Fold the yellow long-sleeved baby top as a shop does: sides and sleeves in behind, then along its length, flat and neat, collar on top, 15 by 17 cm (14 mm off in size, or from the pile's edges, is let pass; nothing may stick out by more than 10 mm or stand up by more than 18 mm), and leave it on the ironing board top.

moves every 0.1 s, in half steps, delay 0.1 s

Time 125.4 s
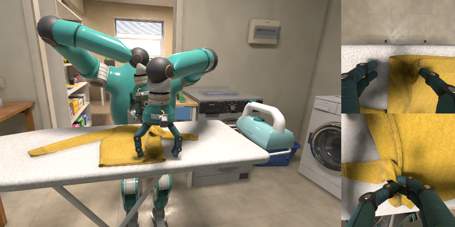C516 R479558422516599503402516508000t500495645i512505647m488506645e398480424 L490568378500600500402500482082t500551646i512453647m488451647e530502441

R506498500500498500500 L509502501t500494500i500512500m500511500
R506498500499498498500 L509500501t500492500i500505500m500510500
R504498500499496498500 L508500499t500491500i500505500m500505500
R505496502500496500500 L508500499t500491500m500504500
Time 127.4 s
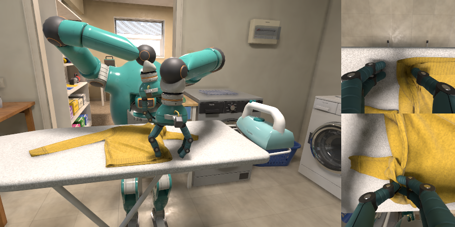C516 R485556422517599503401517497000t500495645i512505647m488506645e403481424 L499568379500600500402500482051t500536646i512467647m488467647e538501443

hold
hold
L502500499
hold
Lt500499500
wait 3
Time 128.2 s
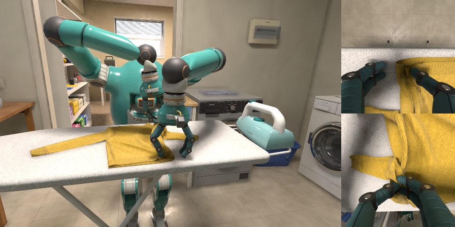C516 R485556422517599504402517496000t500495645i512505647m488506645e403481423 L500568379500600500402500482049t500533645i512467647m488467647e538501443

L498496501
L498490501t500500501
L496484501
R503498501 L498482501t500501500
R503498501499498498500 L497482499499500503500
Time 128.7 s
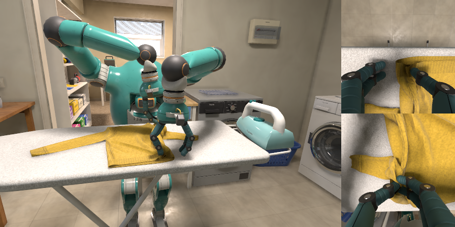C516 R485556422517599504402517496000t500495645i512505647m488506645e403481423 L500566379500600500402500482049t500533646i512467647m488467647e538500443

R503500501 L498482501
R504500500498496501500 L498480501500500504500
R505500502 L500480500500500504500
R508500503500496500500 L502480499500500504500
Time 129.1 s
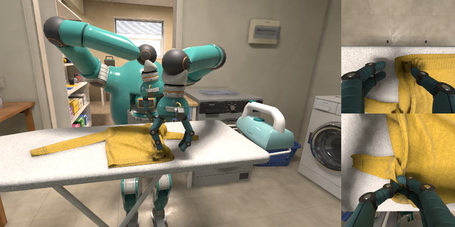C516 R486556423517598503402518495000t500495645i512505647m488506645e404481423 L499563379498600499402498482050t500534645i512467647m488467647e539499444

R507500502500496500500 L503480501498500505500e509486507
R510500503500494500500e510496503 L507480502497500510500e519486510
R512500504498492501500 L514480503498500511500
R517502504498488501500 L523478504498500511500
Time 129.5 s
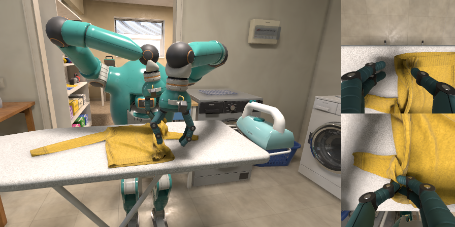C516 R487556423517599503402517491000t500495645i512505647m488506645e406481424 L500558379494600498402494482050t500534645i512467647m488467647e541496446

R519504505498486501500 L530480506497500514500
R519506505496484501500 L536482505496500517500
R522506507496482501500 L539482506496500517500
R524506506496482501500 L541484506498500516500
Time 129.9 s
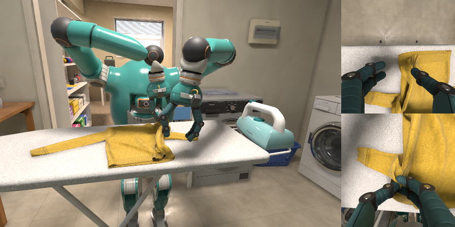C516 R492556424516599503403516481000t500495645i512505646m488506645e410481423 L506554380483598496403482482050t500534645i512467647m488467647e551495449

R522506507498484501500 L541488506498500516500
R521506505498484501500 L541492506497500514500
R519506505496486501500 L536492505497500514500
R517508504496488501500 L534496506498500511500
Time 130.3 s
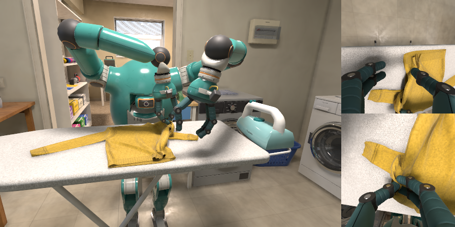C516 R496558426514599503406514468000t500495644i512505646m488506645e415483423 L514551382472596493406471483050t500534645i512467647m488467647e561497454

R515508505498488501500 L534498504497500510500
R512510504499490503500 L535498502497500510500
R512512504499490503500 L535498502499500509500
R512512504499490503500 L535498502499500509500
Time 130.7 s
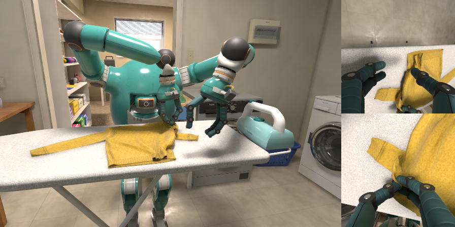C516 R500559427512599502409512460000t500495644i512505646m488506645e420484423 L521550383464593491409463483050t500534645i512467647m488467647e568499458

R510512505499492503500 L532498500498500507500
R510514505498492501500 L530498501498500507500
R510514503498492501500 L529498502498500507500
R510512503499494503500 L528500500
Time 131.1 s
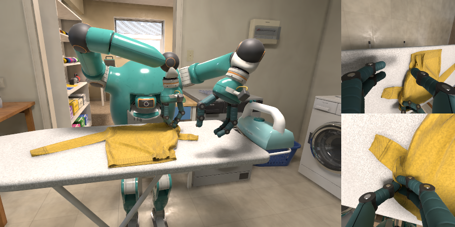C516 R502562428511599502412510454000t500495644i512504646m488506645e423486423 L528549383458590490411457484050t500534645i512467647m488467647e572501461

R507512502499496503500 L526500501500500504500e507498508
R505512502499496503500 L522500500500500504500
R505510502501496502500 L520498501499500503500
R503506501500496500500 L513500499
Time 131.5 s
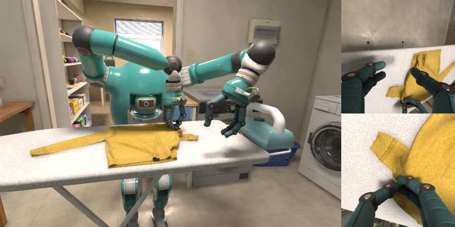C516 R503565428509600502414508450000t500495644i512504646m488506645e426488423 L534549383455589490413454484050t500534645i512467647m488467647e574502463

hold
R500500500 L500500500
hold
Lt500498500i500502500m500502500
